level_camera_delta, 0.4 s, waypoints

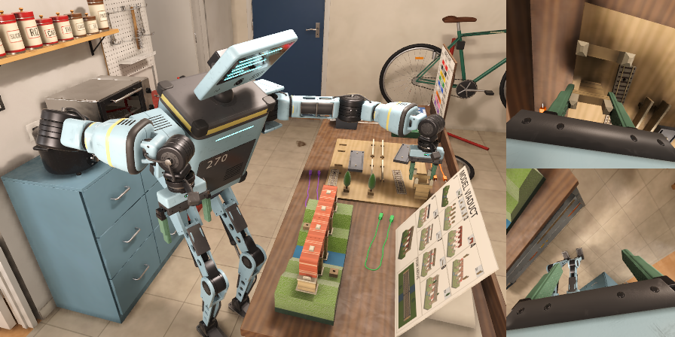R -192 573 751, 0 100 0, -74 0 -67, 110. L 600 729 1208, 0 100 0, -95 0 30, 59. Base. Camera 788, -2 48 88, 100 5 0

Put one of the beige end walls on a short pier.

R500500500 L500457499500500500490 B500500500
